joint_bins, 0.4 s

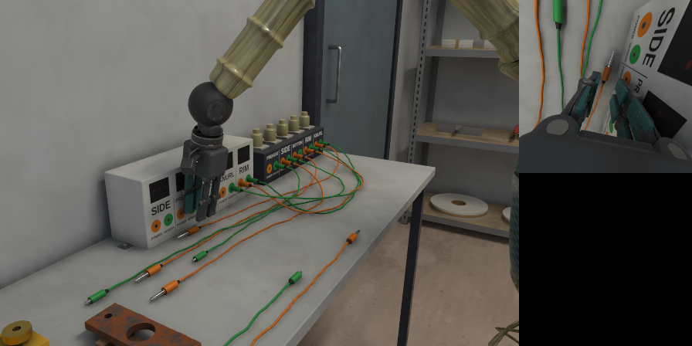R joints 137 -9 16 97 -23 -32 -31, 795 -16 61, 19 -8 -98, 91 -36 20, 28. Torso joints 541. Camera 423 799 433, 26 -91 -32, -96 -28 -1

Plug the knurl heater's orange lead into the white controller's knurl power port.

121 116 118 130 126 146 139 41 128
